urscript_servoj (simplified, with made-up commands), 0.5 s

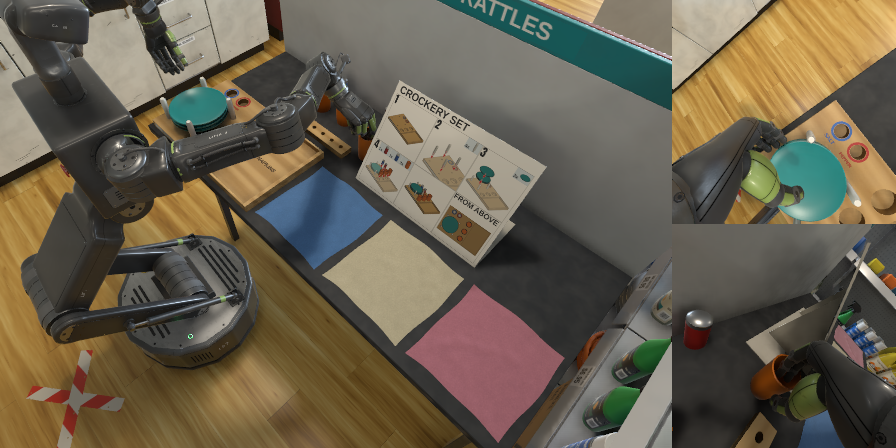R joints 98 25 -108 65 -116 93 -71, 632 -280 884, 2 -7 -100, 36 -93 8, 25, tips 15 27 125, 24 67 125, 6 67 126, -10 40 66, -22 39 59. L joints 91 69 -68 130 103 -103 157, 350 227 969, 11 -64 -76, 1 -77 64, 67, tips 15 -6 125, 21 -88 125, 4 -88 125, -12 -88 122, -27 -90 109. Torso joints 323. Base. Camera -18 -945 1753, 37 44 -82, 77 -64 0
right: servoj([1.7172, 0.4390, -1.8892, 1.1377, -2.0276, 1.6270, -1.2444])
right: rq_move(189)
right: set_thumb([0.015, 0.027, 0.125])
right: set_index([0.024, 0.067, 0.125])
right: set_middle([0.006, 0.067, 0.126])
right: set_ring([-0.010, 0.040, 0.066])
right: set_little([-0.022, 0.039, 0.059])
left: servoj([1.5955, 1.2064, -1.1835, 2.2690, 1.7907, -1.7940, 2.7412])
left: rq_move(78)
left: set_thumb([0.015, -0.006, 0.125])
left: set_index([0.021, -0.088, 0.125])
left: set_middle([0.004, -0.088, 0.125])
left: set_ring([-0.012, -0.088, 0.122])
left: set_little([-0.027, -0.090, 0.109])
set_torso([0.323])
set_base([0.000, 0.000, 0.0000])

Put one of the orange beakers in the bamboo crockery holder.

right: servoj([1.7117, 0.4376, -1.8906, 1.1347, -2.0299, 1.6224, -1.2422])
right: rq_move(216)
right: set_thumb([0.015, 0.033, 0.125])
right: set_index([0.024, 0.062, 0.125])
right: set_middle([0.006, 0.061, 0.126])
right: set_little([-0.021, 0.039, 0.059])
left: set_little([-0.028, -0.090, 0.109])
set_base([0.000, 0.000, -0.0001])
